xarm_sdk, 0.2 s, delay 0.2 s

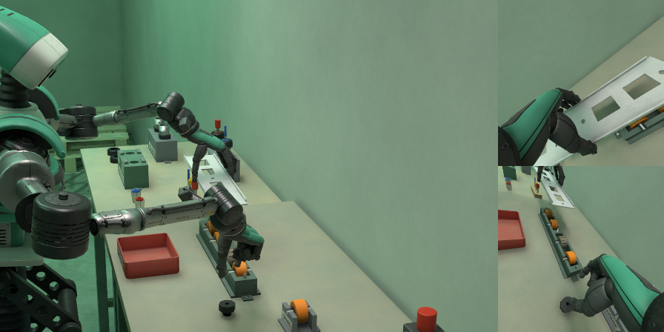R 453 -269 104, -13 17 -98, 75 67 2, 28, tips 15 17 125, 15 77 126, 6 43 74, -10 40 66, -21 39 60. L 522 205 153, 1 -2 -100, -100 2 -1, 84, tips 15 2 125, 21 -97 125, 4 -97 125, -12 -97 121, -27 -94 108. Base. Camera 89 -1733 796, 25 92 -30, 96 -26 1
right.set_servo_cartesian([453.3, -268.9, 104.5, 179.0, -12.5, 132.0])
right.set_gripper_position(245)
right.move_thumb(14.8, 17.3, 124.6)
right.move_index(15.1, 76.5, 125.8)
right.move_middle(6.5, 43.4, 73.9)
right.move_ring(-10.0, 40.3, 66.2)
right.move_little(-21.2, 39.4, 59.6)
left.set_servo_cartesian([522.5, 204.8, 152.8, -179.4, -1.1, -90.9])
left.set_gripper_position(742)
left.move_thumb(14.6, 1.8, 124.8)
left.move_index(21.2, -96.8, 125.3)
left.move_middle(4.4, -97.3, 125.3)
left.move_ring(-12.2, -97.5, 121.3)
left.move_little(-27.3, -93.6, 107.6)
base.move(0.0, 0.0, 0.0)

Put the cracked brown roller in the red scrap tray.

right.set_servo_cartesian([470.9, -207.6, 105.5, 178.8, -19.8, 116.7])
right.set_gripper_position(244)
right.move_thumb(14.8, 17.6, 124.6)
right.move_index(14.4, 76.4, 125.8)
right.move_middle(6.5, 43.6, 73.6)
right.move_ring(-10.1, 40.4, 66.3)
right.move_little(-21.5, 39.4, 58.9)
left.set_servo_cartesian([522.2, 204.5, 154.1, -179.4, -1.1, -90.9])
left.set_gripper_position(610)
left.move_thumb(15.6, -38.2, 121.8)
left.move_index(20.0, -73.7, 126.4)
left.move_middle(4.7, -84.2, 125.2)
left.move_ring(-12.6, -90.9, 122.4)
left.move_little(-27.6, -94.4, 107.0)
